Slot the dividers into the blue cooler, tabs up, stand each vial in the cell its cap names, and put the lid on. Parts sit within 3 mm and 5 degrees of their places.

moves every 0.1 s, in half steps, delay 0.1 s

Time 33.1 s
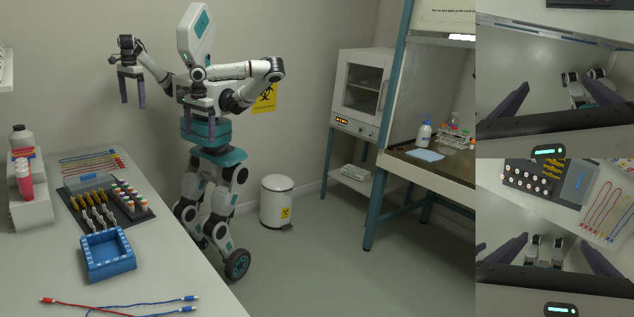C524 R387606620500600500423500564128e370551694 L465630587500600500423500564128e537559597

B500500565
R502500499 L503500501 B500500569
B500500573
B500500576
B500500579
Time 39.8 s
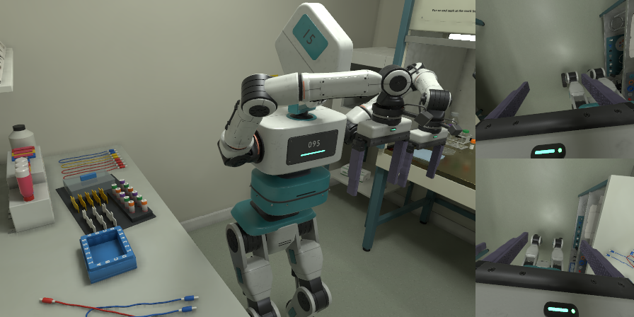C524 R586606438500600500411500455128e513551451 L648630496500600500411500455128e667559568

R497500499 L499500498 B500500463
B500500454
B501500447
R499500498 L499500498 B501500440
B500500434
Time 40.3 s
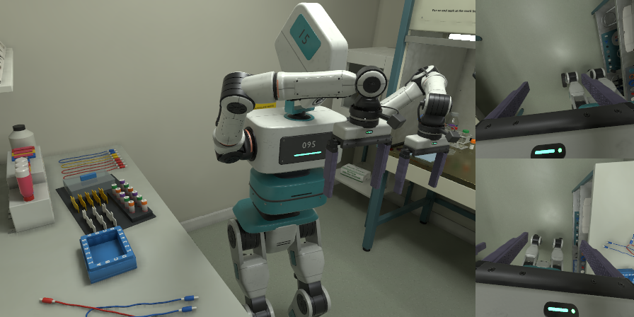C524 R570606433500600500405500469128e500551457 L640630481500600500405500469128e669559549

B500500429
B500500426
B500500422
B500500420
R498500501 L498500501 B500500419
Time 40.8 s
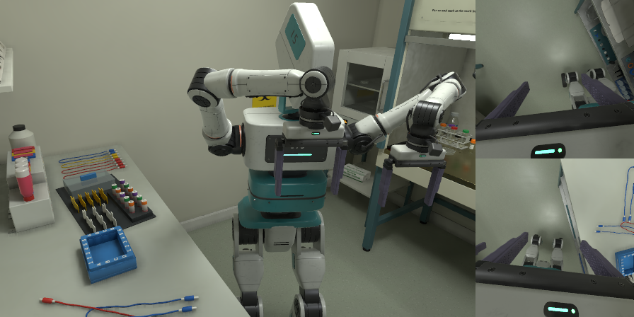C524 R540606431500600500400500496128e479551473 L620630458500600500400500496128e667559516

B500500420
B500500421
B500500423
B500500426
B500500430
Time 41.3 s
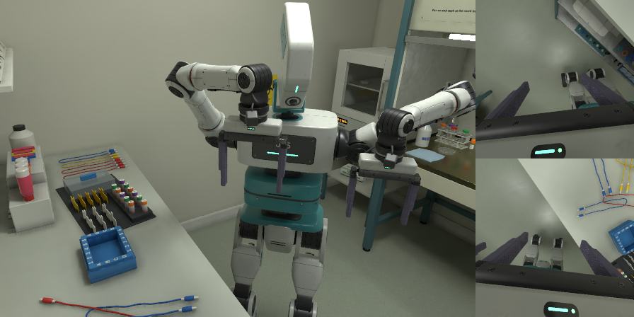C524 R507606438500600500404500526128e462551497 L591630440500600500404500526128e654559481

B500500435
B500500442
B500500449
R502500499 B500500457
L502500499 B500500465
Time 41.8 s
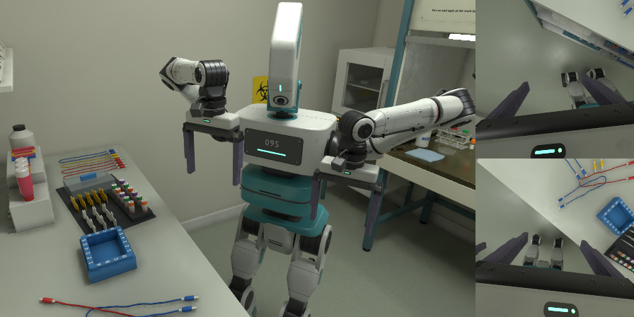C524 R484606450500600500412500548128e454551518 L566630432500600500412500548128e637559457

B500500473
B500500482
R502500499 L503500501 B500500492
hold
hold
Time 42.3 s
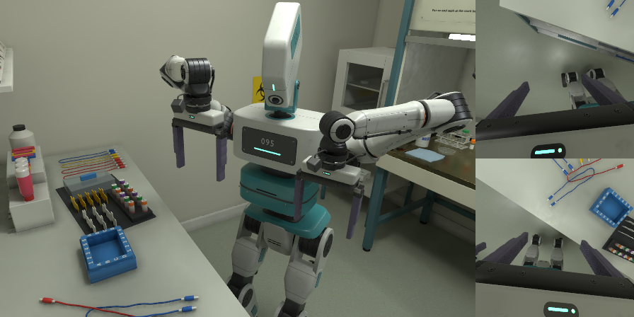C524 R476606456500600500417500556128e452551526 L557630431500600500417500556128e629559450

hold
hold
R491504500500504500460
R479508499500508500460
R459516497500516500460
